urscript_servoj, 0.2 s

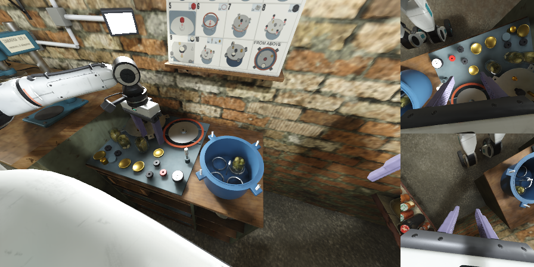R joints 111 60 -93 107 -75 101 -101, 421 -291 287, 0 0 -100, 51 86 0, 50. L joints 80 76 -78 114 89 -93 35, 392 365 167, 0 -1 -100, 6 100 -1, 80. Torso joints 318. Base. Head 25 46. Camera 143 34 568, 63 29 -72, 42 -91 0
servoj([1.9353, 1.0418, -1.6252, 1.8718, -1.3174, 1.7630, -1.7589]) # right
rq_move(156) # right
servoj([1.3949, 1.3227, -1.3590, 1.9951, 1.5561, -1.6200, 0.6120]) # left
rq_move(95) # left
set_torso([0.318])
set_base([0.000, 0.000, 0.0000])
set_head([0.4355, 0.8046])

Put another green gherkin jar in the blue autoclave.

servoj([1.3582, 1.4007, -1.3507, 1.8675, 1.5385, -1.5903, 0.5204]) # left
set_base([0.000, 0.000, 0.0001])
